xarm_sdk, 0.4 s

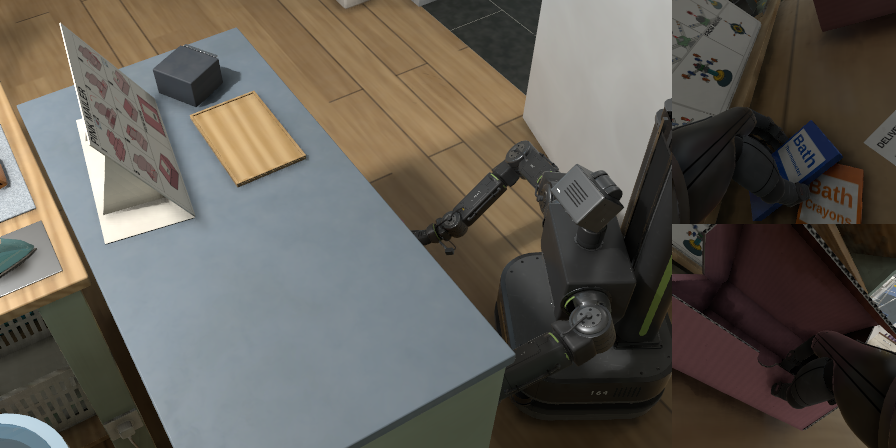R 483 -352 80, 39 4 -92, 92 5 39, 0, tips 12 34 104, 20 43 105, 6 45 105, -8 36 47, -18 35 42. L 533 44 25, -15 -5 -99, -88 46 11, 50, tips 13 -6 104, 17 -69 105, 4 -68 106, -11 -68 103, -23 -72 92. Base. Camera 598 1286 2089, 4 -66 -75, -100 -1 -5
right.set_servo_cartesian([483.3, -351.7, 80.2, 156.9, -1.0, 93.6])
right.set_gripper_position(0)
right.move_thumb(12.1, 34.3, 103.8)
right.move_index(19.7, 43.1, 104.8)
right.move_middle(6.5, 45.2, 105.4)
right.move_ring(-8.4, 36.3, 47.1)
right.move_little(-18.2, 34.6, 42.5)
left.set_servo_cartesian([532.6, 44.3, 25.0, 173.4, -6.6, -117.0])
left.set_gripper_position(527)
left.move_thumb(12.5, -6.0, 104.5)
left.move_index(17.3, -68.8, 105.2)
left.move_middle(3.6, -68.3, 105.6)
left.move_ring(-10.8, -68.1, 102.6)
left.move_little(-23.2, -72.2, 91.8)
base.move(0.0, 0.0, 0.0)

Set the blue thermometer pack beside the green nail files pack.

right.set_servo_cartesian([483.6, -351.6, 80.6, 156.8, -1.0, 93.6])
right.move_thumb(17.7, 59.4, 90.7)
right.move_index(15.6, 27.5, 96.8)
right.move_middle(3.3, 29.3, 95.5)
right.move_ring(-8.5, 36.5, 47.0)
right.move_little(-17.9, 34.7, 42.4)
left.set_servo_cartesian([531.8, 44.6, 30.3, 173.4, -6.6, -117.0])
left.set_gripper_position(341)
left.move_thumb(13.7, -24.5, 102.5)
left.move_index(17.3, -60.4, 104.2)
left.move_middle(3.3, -64.6, 104.6)
left.move_ring(-10.0, -63.9, 101.8)
left.move_little(-22.8, -70.8, 91.6)
